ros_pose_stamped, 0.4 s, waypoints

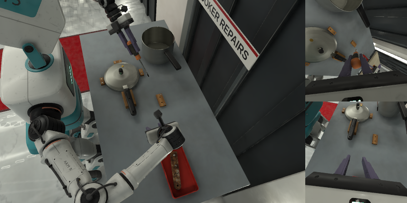R 438 -263 119, -6 54 -84, 100 7 -3, 48. L 452 112 236, 30 -66 -69, 71 -33 62, 29. Base. Camera 301 -604 971, 17 48 -86, 95 -30 2
right_pose: {position: {x: 0.4376, y: -0.2630, z: 0.1188}, orientation: {x: -0.655, y: -0.700, z: -0.185, w: 0.217}}
right_gripper: {position: 0.0483}
left_pose: {position: {x: 0.4517, y: 0.1116, z: 0.2359}, orientation: {x: 0.816, y: 0.424, z: -0.020, w: 0.393}}
left_gripper: {position: 0.0288}
base: {forward: 0.0000, left: 0.0000, turn_left: 0.000}

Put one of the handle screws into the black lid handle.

right_pose: {position: {x: 0.4807, y: -0.4086, z: 0.0922}, orientation: {x: -0.607, y: -0.762, z: -0.138, w: 0.179}}
right_gripper: {position: 0.0453}
left_pose: {position: {x: 0.4518, y: 0.1119, z: 0.2362}, orientation: {x: 0.816, y: 0.423, z: -0.020, w: 0.393}}
left_gripper: {position: 0.0189}
